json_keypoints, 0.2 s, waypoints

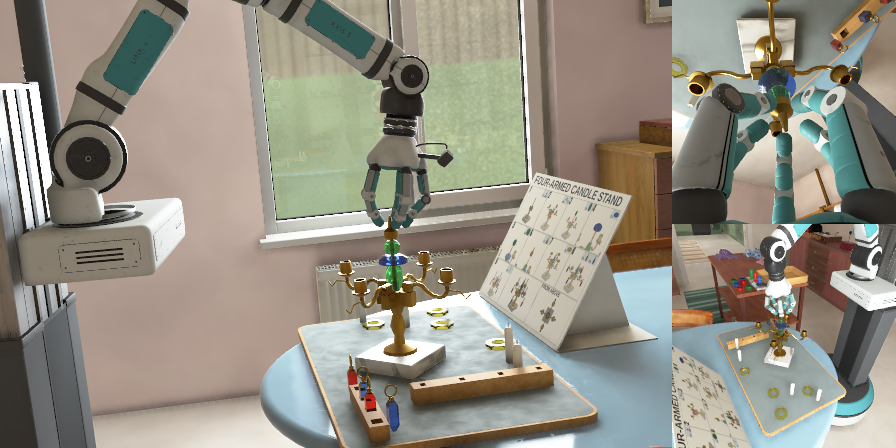R 550 107 287, -18 -5 -98, -98 3 18, 36, tips 0 -26 146, 24 -8 147, 15 21 146, -15 21 147, -25 -8 147. Base. Camera 434 -1369 543, 1 99 -17, 100 -3 -9
{"arm": {"points": [571.1, 113.9, 405.1, 577.4, 106.6, 282.3, 522.3, 108.2, 292.1], "thumb": [0.0, -25.8, 146.3], "index": [24.5, -7.7, 146.5], "middle": [15.4, 21.0, 146.5], "ring": [-15.2, 21.3, 147.0], "little": [-24.7, -7.7, 146.6]}, "base": [0.0, 0.0, 0.000]}

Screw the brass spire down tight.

{"arm": {"points": [562.5, 112.4, 403.0, 577.0, 107.9, 280.7, 521.0, 108.8, 287.0], "thumb": [0.0, -25.9, 146.3], "index": [24.2, -8.2, 146.6], "middle": [15.6, 21.2, 146.5], "ring": [-15.4, 21.6, 147.0], "little": [-25.0, -7.9, 146.6]}, "base": [0.0, -0.2, 0.000]}
